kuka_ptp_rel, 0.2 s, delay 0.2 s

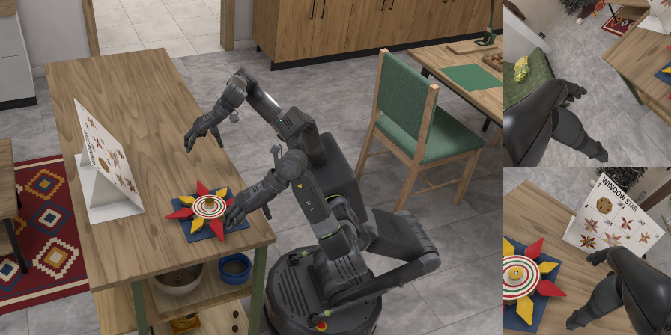R joints 151 40 -83 106 94 -97 67, 515 -133 996, 0 0 -100, 100 0 0, 96, tips 15 -12 123, 23 106 124, 6 106 126, -10 40 66, -21 39 60. L joints 164 60 -82 95 100 -110 37, 459 328 1083, 0 0 -100, -100 0 0, 96, tips 15 12 123, 21 -106 124, 4 -106 125, -13 -107 122, -28 -104 102. Torso joints 65. Base. Camera 719 1315 2103, -20 -75 -63, -98 21 5

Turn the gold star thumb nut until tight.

R: PTP_REL {A1 -1.27, A2 -1.57, A3 -0.56, A4 1.62, A5 -1.14, A6 1.13, A7 3.03}
R: GRIP(82.0)
R: SET_thumb({thumb_x 0.0, thumb_y 16.3, thumb_z 0.8})
R: SET_index({index_x 0.0, index_y -11.1, index_z 0.8})
R: SET_middle({middle_x 0.1, middle_y -10.6, middle_z -0.9})
